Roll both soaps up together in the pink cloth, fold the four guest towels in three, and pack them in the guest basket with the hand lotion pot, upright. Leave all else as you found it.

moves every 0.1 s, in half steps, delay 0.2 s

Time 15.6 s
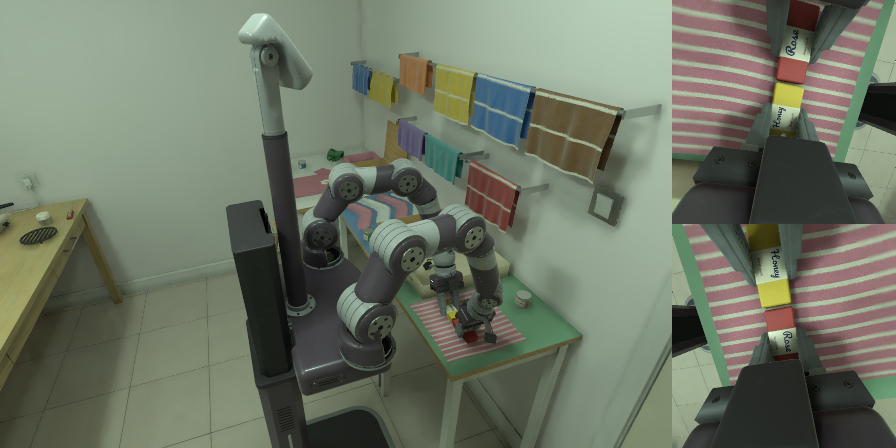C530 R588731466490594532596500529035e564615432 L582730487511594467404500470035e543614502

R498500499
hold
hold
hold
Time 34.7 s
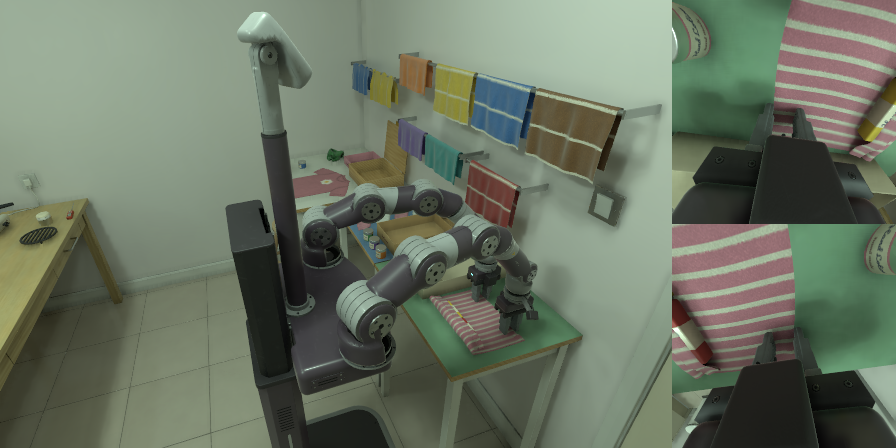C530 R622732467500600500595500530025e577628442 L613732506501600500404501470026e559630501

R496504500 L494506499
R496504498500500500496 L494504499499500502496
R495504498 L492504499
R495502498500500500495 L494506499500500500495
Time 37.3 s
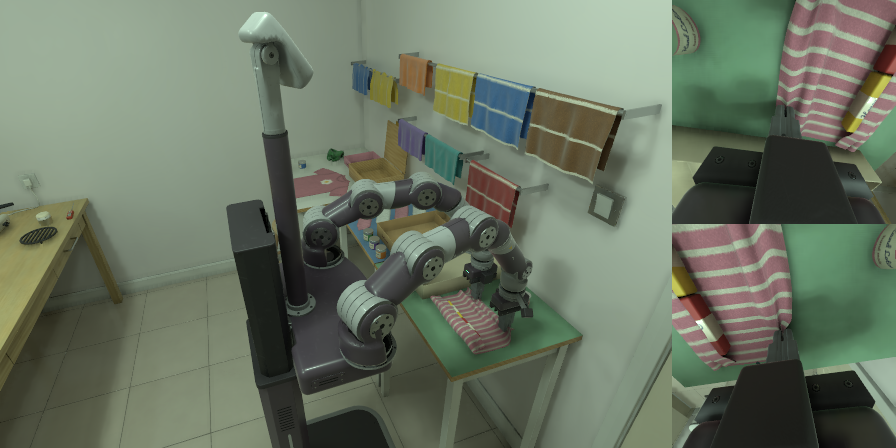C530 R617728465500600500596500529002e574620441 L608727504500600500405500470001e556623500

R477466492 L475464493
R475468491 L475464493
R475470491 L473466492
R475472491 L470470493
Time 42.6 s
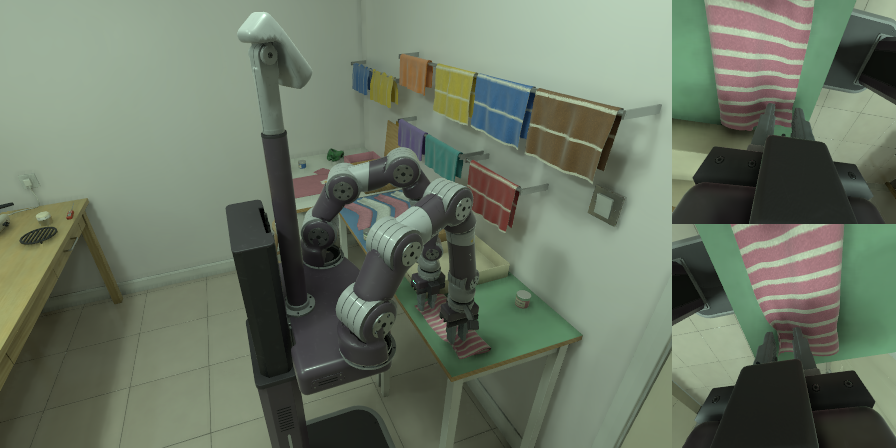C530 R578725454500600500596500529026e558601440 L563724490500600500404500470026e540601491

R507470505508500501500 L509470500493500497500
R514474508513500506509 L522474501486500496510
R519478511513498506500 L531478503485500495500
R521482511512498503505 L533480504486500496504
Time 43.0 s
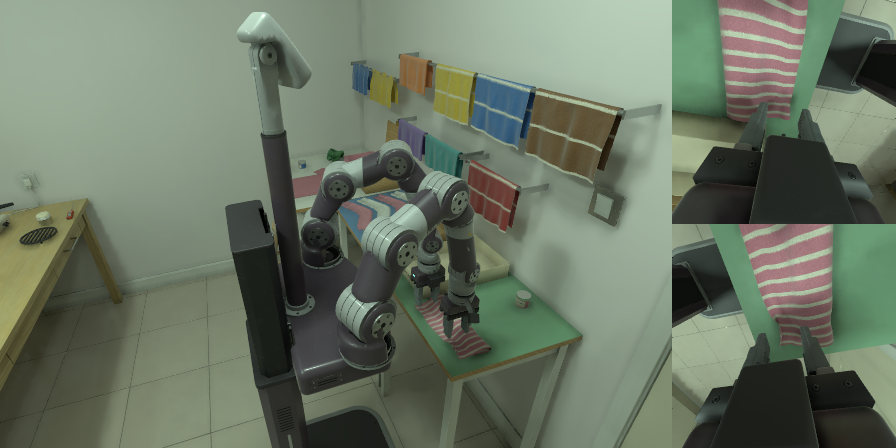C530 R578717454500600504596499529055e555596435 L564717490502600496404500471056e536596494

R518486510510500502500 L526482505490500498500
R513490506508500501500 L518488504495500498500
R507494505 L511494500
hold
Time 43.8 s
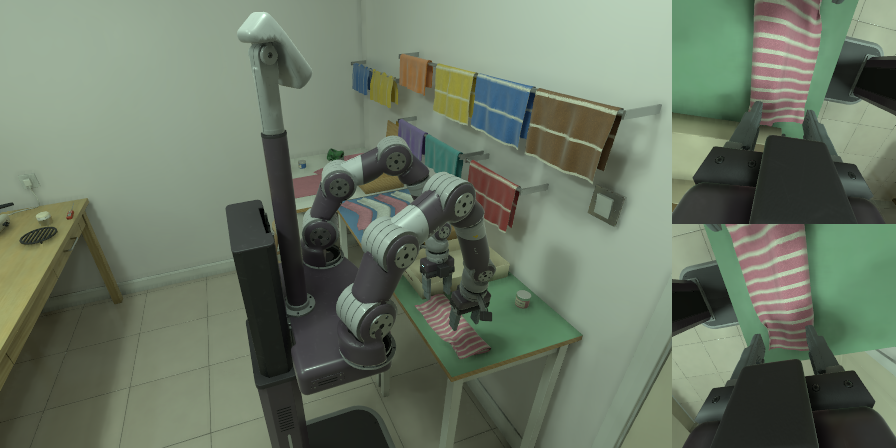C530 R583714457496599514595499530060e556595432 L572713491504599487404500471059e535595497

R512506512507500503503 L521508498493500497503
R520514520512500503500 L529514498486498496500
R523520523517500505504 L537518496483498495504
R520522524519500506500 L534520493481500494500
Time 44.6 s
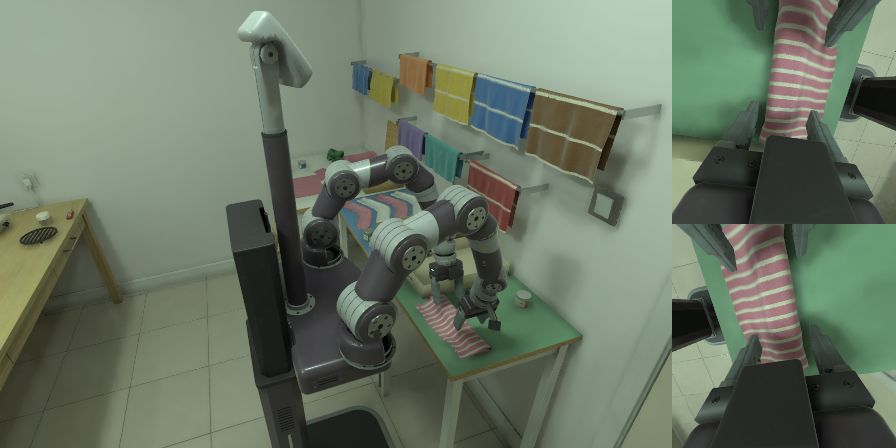C530 R589721464490595530596501529070e564605432 L582720489509595470405500470070e541606502

R499526508 L505524493
R498522505 L500522496498500499500
R497518503501502498497 L499518497
R497512501500502500497 L499514497
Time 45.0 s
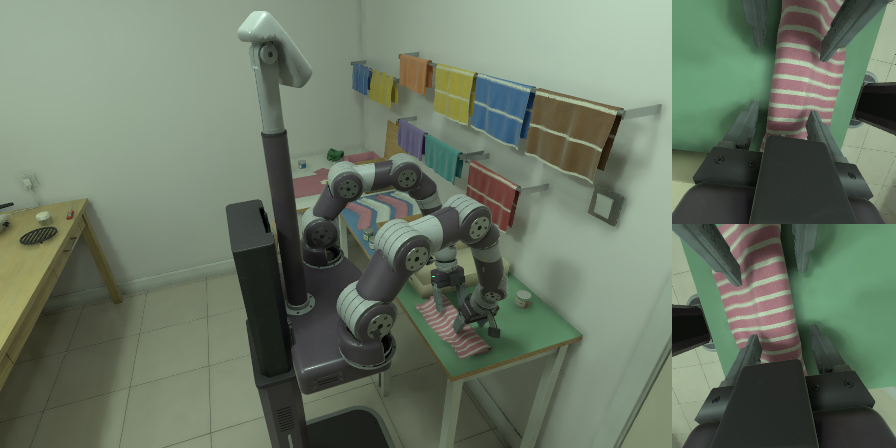C530 R590727466490594532596501529070e567610433 L583726488509594467404499470070e543611503

R500508500500500500500 L499510497
R498506499
R498504499 L498502499
hold
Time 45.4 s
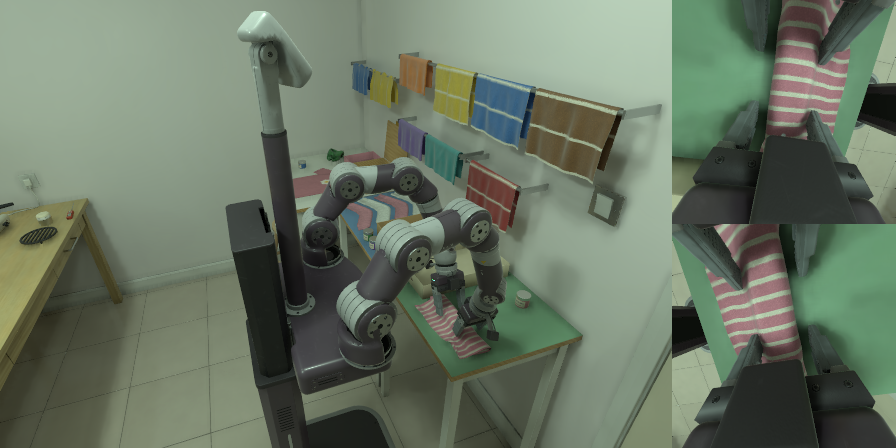C530 R590729466490594532596501529067e567612434 L583728487509594467404499470070e544613503

hold
hold
R498498499500500500496 L498498499501500498496
hold
R498500499500500500496 L498498499500500500496
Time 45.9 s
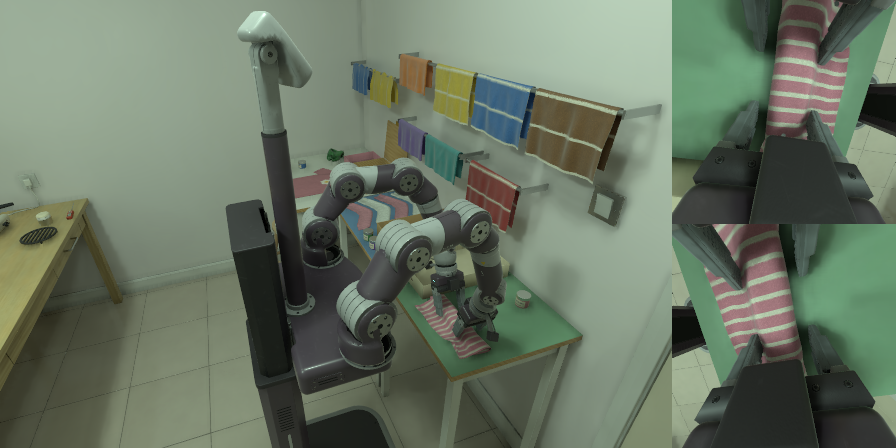C530 R590729466490594532596500529064e567613434 L583729487510594467405500470070e544613502

hold
R498498499500500500496 L500500500500500500496
hold
R498498499501500498496 L498498499500500500496
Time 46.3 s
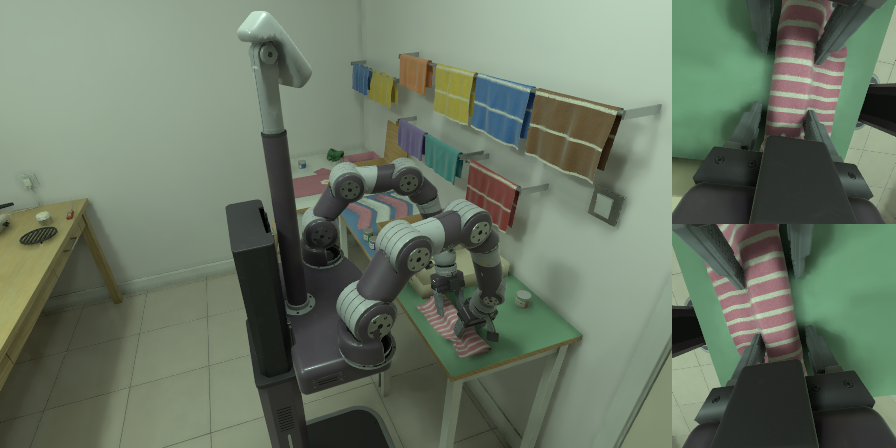C530 R590730466490594532596501529059e567613434 L583729487510594467405500470061e544613502

hold
R497498501500500500496 L497498501500500500496
hold
R498500499500500500496 L498498499500500500496
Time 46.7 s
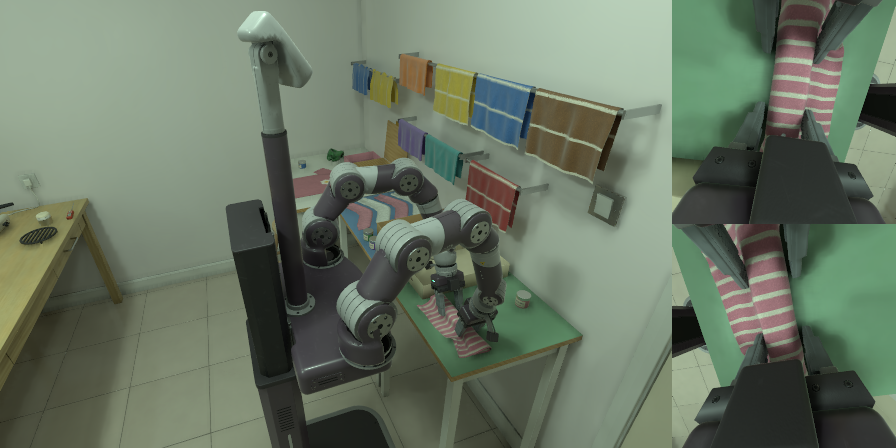C530 R590730466490594532596500529051e567613433 L583729487510594467405500470053e544614502

hold
R498498499500500500496 L498498499500500500496
hold
R498498499500500500496 L498500499501500498496
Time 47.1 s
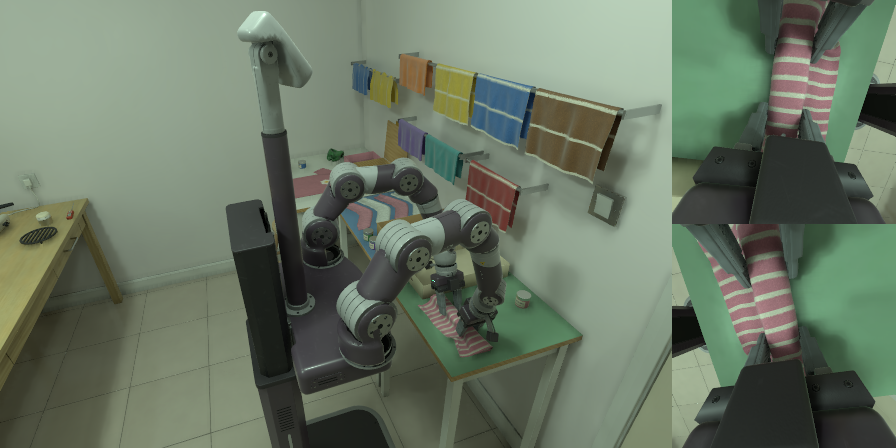C530 R589730466490594532596500529043e567613434 L583729487510594467405499470045e544613502

hold
R498500499500500500496 L498498499500500500496
hold
hold
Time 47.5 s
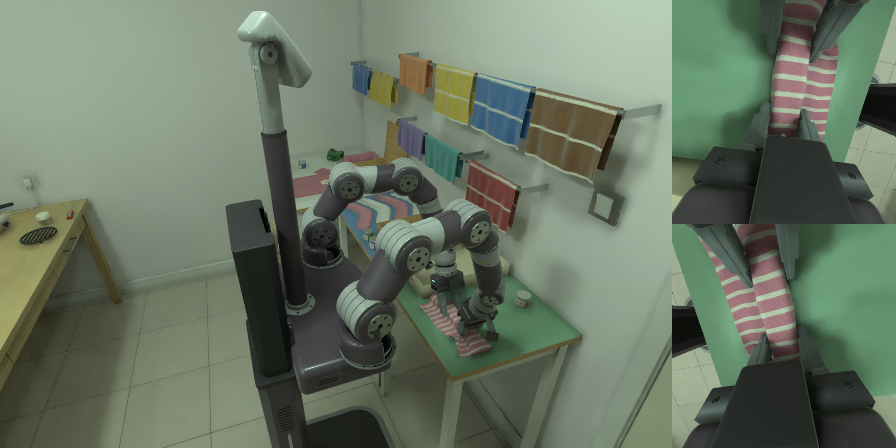C530 R589729466490594532596500529039e567613434 L583729487510594468405500470039e544613502

hold
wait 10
R500490500 L500490500
R502478501 L502478501
R505466502 L505466502
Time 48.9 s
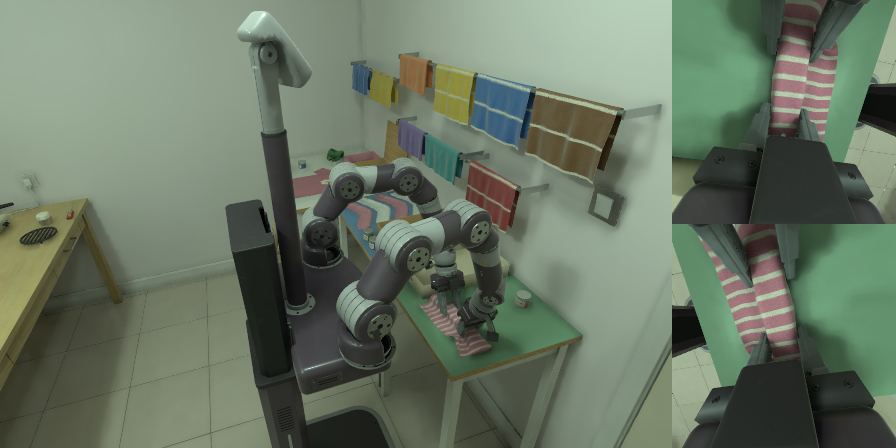C530 R589729466490594532596501529039e567613434 L583729487510594467405500470039e544613502

R509460504 L507462503
R514462504 L514462504
R517466505 L517466505
R525470507 L525472507
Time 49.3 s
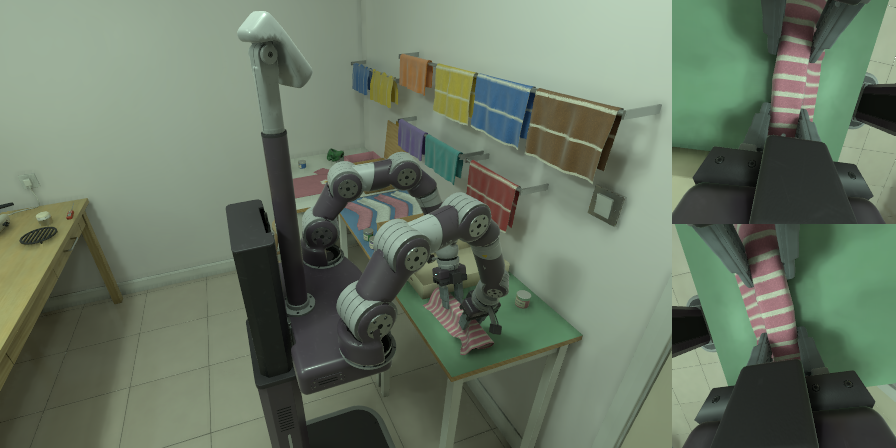C530 R591723467490594532596500529038e566608433 L585722488510594467405500470038e543609502

R531474509 L531474509
R533480510 L533480510
R533482510 L531484509
R525488507 L525488507
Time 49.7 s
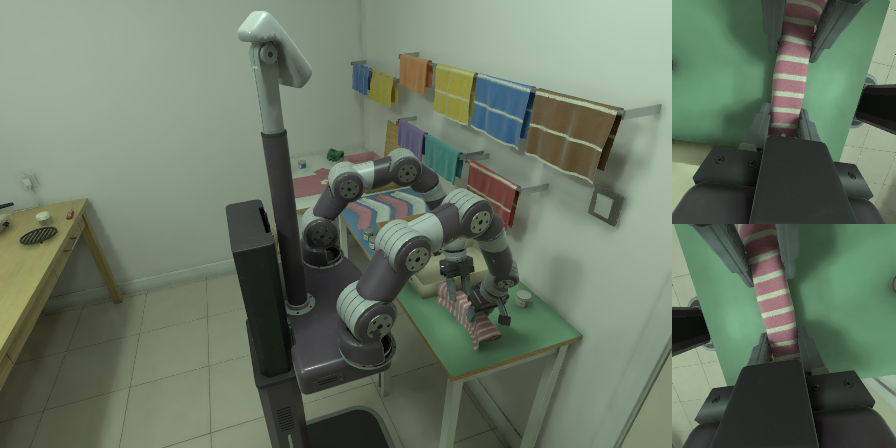C530 R598716469490594532596501529038e567606432 L592716490510594467405500470038e543607503

R517492505 L517492505
R507496503 L509494504
hold
hold
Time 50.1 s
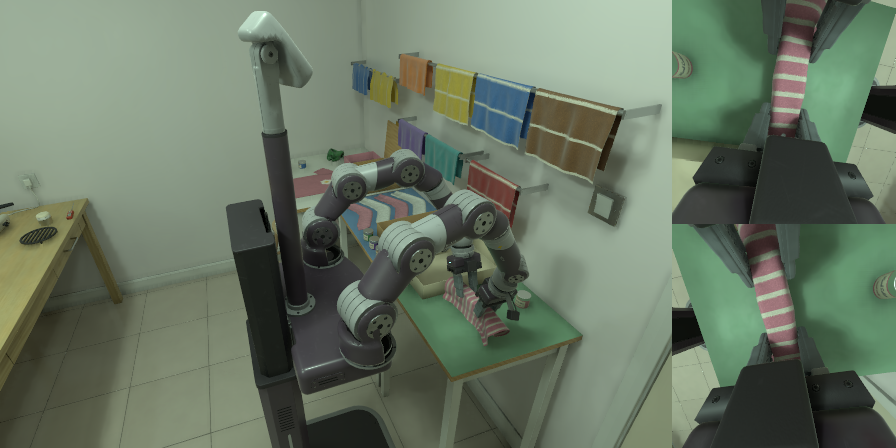C530 R603715470490594532596501529038e568607433 L596714492510594467405500470038e545608504

hold
hold
hold
hold
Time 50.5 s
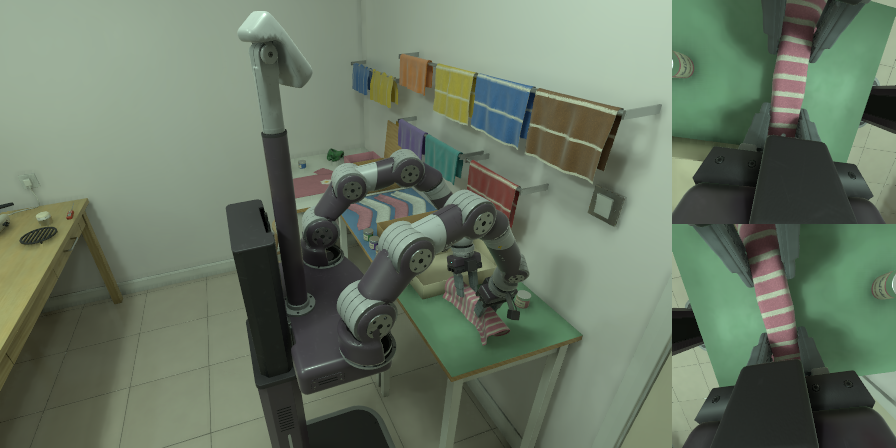C530 R602715470490594532596500529038e568607433 L596714492510594467405500470038e545608504

hold
hold
hold
R496502498 L496504498
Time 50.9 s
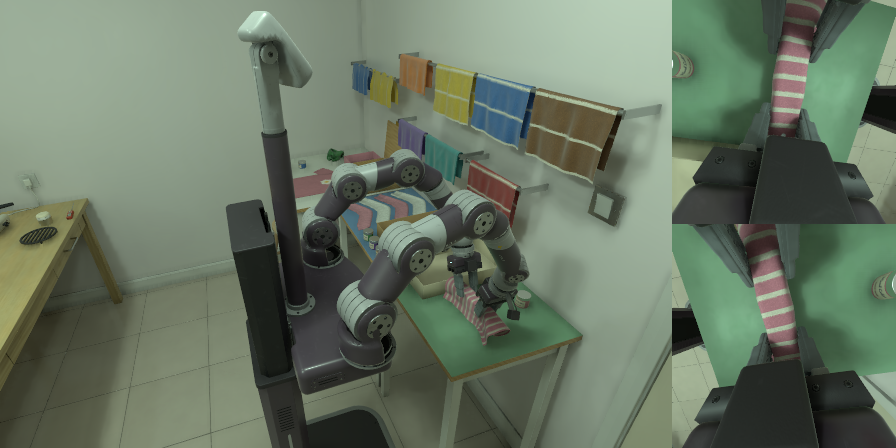C530 R602715470490594532596501529038e568607433 L596714492510594467405500470038e545608504

R493508497 L493510497
R488514497 L486514496
R485518495 L483516495
R479516493 L481516494
R477514492 L478514495
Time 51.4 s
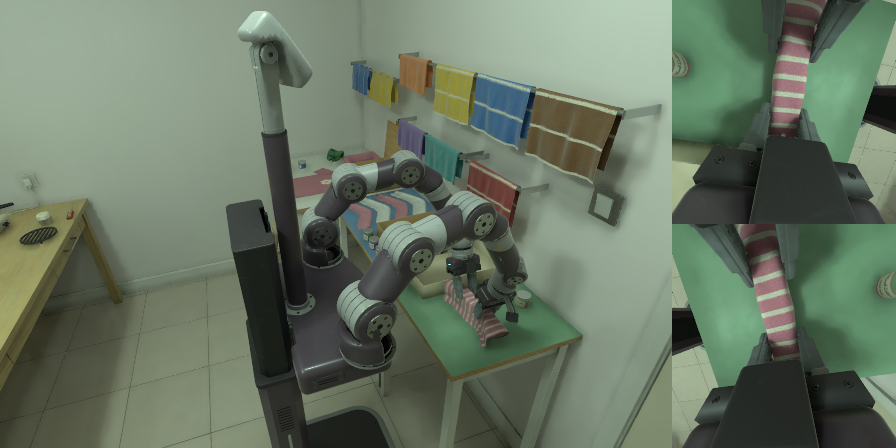C530 R601717470490594532596501529038e568608433 L595716491510594467405500470038e545609504

R477512492 L475512493
R475512491 L475510493
R475510493 L475512493
R475512493 L475512493
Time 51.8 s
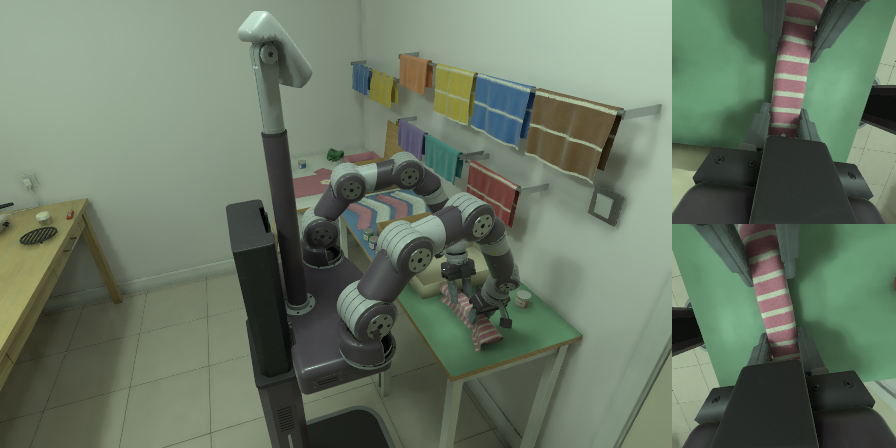C530 R597721468490594532596500529038e568608433 L591720490510594467405500470038e544609503

R475514493 L475512491
R475514491 L475514491
R477512492 L475514491
R479512493 L478512495
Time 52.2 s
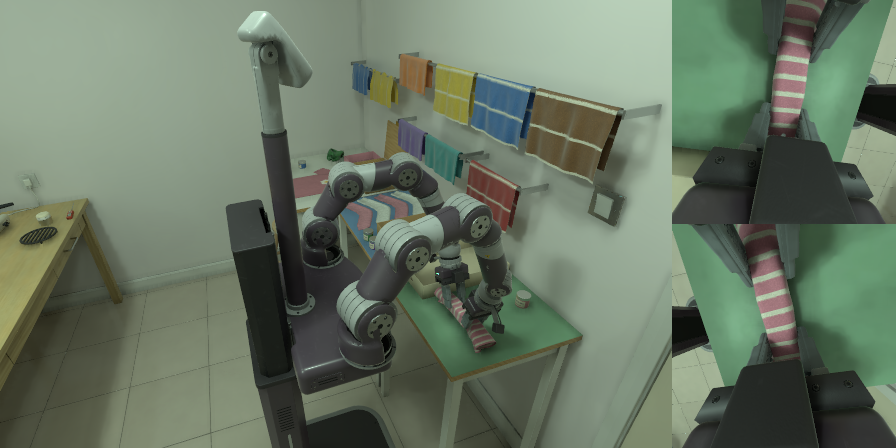C530 R592724467490594532596501529038e566609433 L586723488510594467405500470038e543610503

R481512494 L482510496
R485510495 L485510495
R486508496 L486510496
R491508496 L490506498
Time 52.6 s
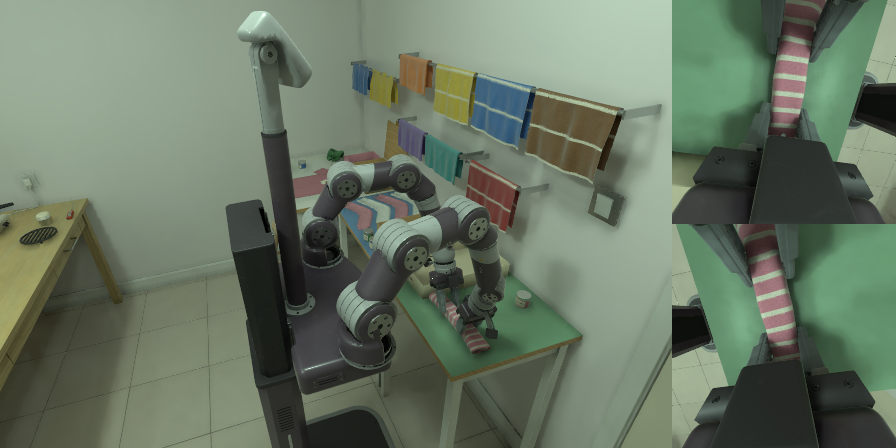C530 R588727465490594532596500529038e565610433 L581726487510594467405500470038e542611502

R493506497 L493504497
hold
L498500499
hold
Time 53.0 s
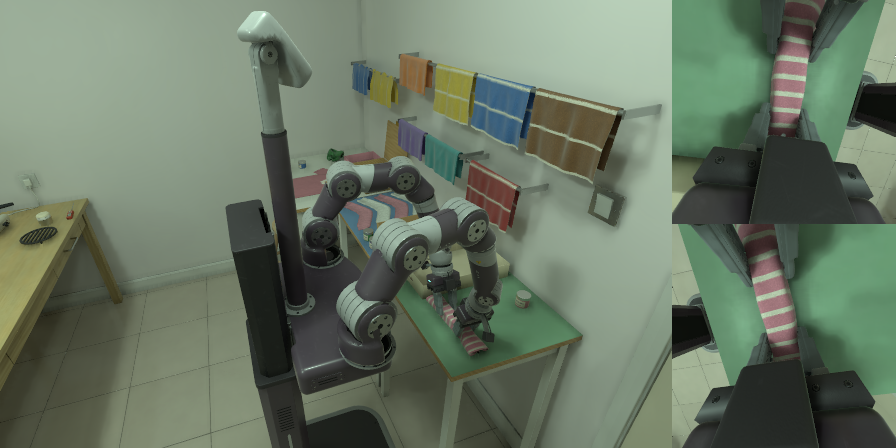C530 R586729465490594532596500529038e565611433 L579728486510594467405500470038e542612502

hold
hold
hold
R498500499500500500517 L498500499500500500518
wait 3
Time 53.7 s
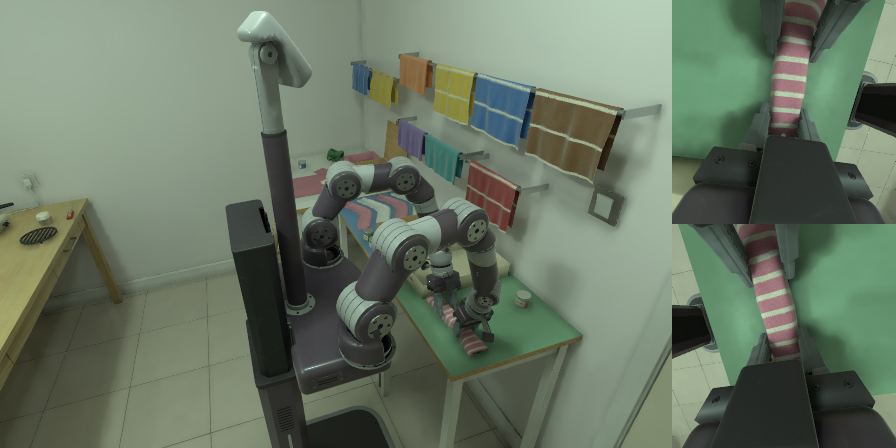C530 R586729465490594532596501529053e565611433 L579728486510594467405500470044e542612502

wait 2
R499488497 L497486503
R499474493503502499500 L495474507500498500500
R501460487503504499500 L495460511
R502452486500504500503 L492452514500496500500
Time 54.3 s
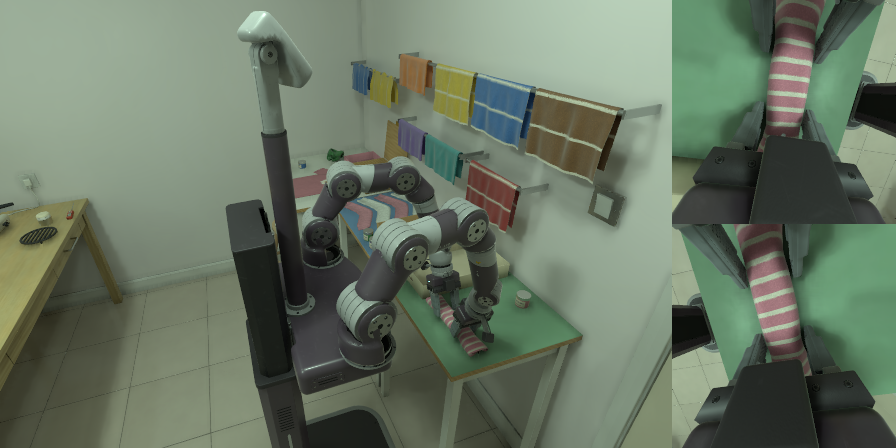C530 R586728465490594532596501529055e565611433 L579728487510594467405500470056e542612502

R505448485500508500500 L495448517500490500500
R507450484502516501504 L496448518498484499505
R508452482502524501500 L496450518498476499500
R510452482504528500504 L497454521496470498504
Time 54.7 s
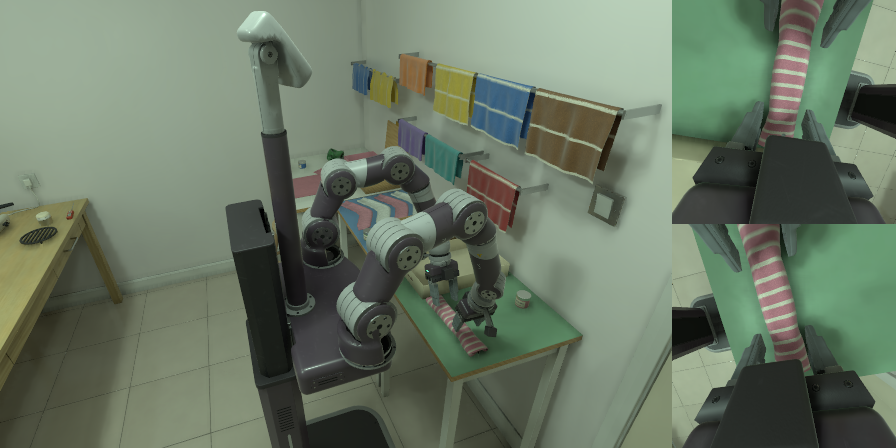C530 R587719462492594534597500525058e562603429 L578718490512594468406500466056e537604503

R511452481504532500500 L498456523496468498500
R511454481504532500504 L498456523497468497504
R513454481504532500500 L498456525499468497500
R513456480504532500504 L498456525498468499504
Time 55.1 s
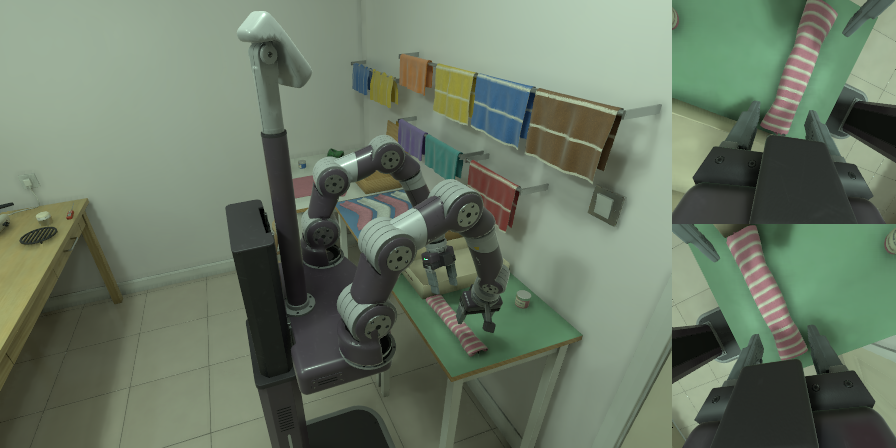C530 R590708458500593537600499501069e555593422 L578707495521593469417501445070e528594505

R512456477504532502500 L499456526496468498500
R512456477502534501504 L499458526496468498504
R513456480503534499500 L499458526496468498500
R513458480504532500504 L499458526496468498503
